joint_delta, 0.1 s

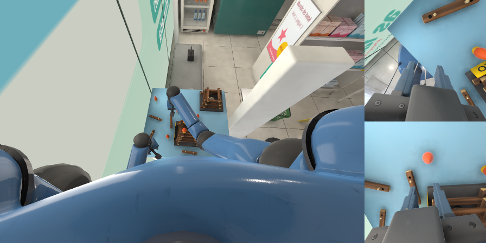R joints -26 22 78 0 -100 28, 520 -5 91, 0 -1 -100, -4 -100 1, 33. L joints -17 -26 128 0 -102 47, 265 161 84, 0 0 -100, 50 -86 0, 42. Torso joints 756. Base. Camera 90 -7 860, 41 -5 -91, -11 -99 0

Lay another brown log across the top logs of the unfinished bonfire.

R458511441500548533500 B500500500
